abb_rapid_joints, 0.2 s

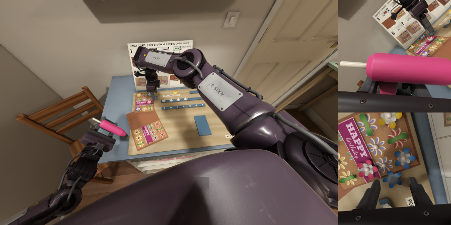R joints 91 0 -128 30 -70 33 68, 654 -140 46, -1 0 -100, 85 -53 0, 52. L joints 31 71 -88 131 43 -18 -4, 470 130 143, 89 -43 -15, -40 -56 -73, 47. Torso joints 699. Base. Head -23 55. Camera 123 -25 599, 53 -22 -82, -38 -92 0
T_ROB_R: MoveAbsJ [91.2,-0.1,-128.2,30.4,-69.7,32.9,67.8], vmax, fine, tool0;
T_ROB_R: g_MoveTo 52.1;
T_ROB_L: MoveAbsJ [31.4,71.0,-87.6,131.2,43.4,-18.5,-3.7], vmax, fine, tool0;
T_ROB_L: g_MoveTo 47.0;
Set_torso [699.4];
Set_base [0.0,0.0,0.0];
Set_head [-22.6,55.0];

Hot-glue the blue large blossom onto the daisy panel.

T_ROB_R: MoveAbsJ [91.1,-0.1,-128.1,30.5,-69.6,32.6,67.9], vmax, fine, tool0;
T_ROB_L: MoveAbsJ [31.6,71.4,-88.5,130.5,41.8,-13.0,-10.5], vmax, fine, tool0;
T_ROB_L: g_MoveTo 46.3;
Set_base [-0.1,-0.2,0.0];
